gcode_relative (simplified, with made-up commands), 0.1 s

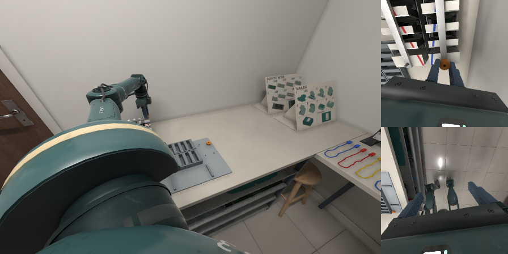R 398 -124 313, 0 0 -100, 0 -100 0, 110. L 260 781 136, 0 0 -100, 53 85 0, 23. Base. Head 54 36. Camera 81 71 538, 48 65 -59, 81 -59 0

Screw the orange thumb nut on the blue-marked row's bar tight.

T2 G91 G1 X0.0 Y-0.4 Z-0.1 A0.0 B0.0 C-11.7 S0.2
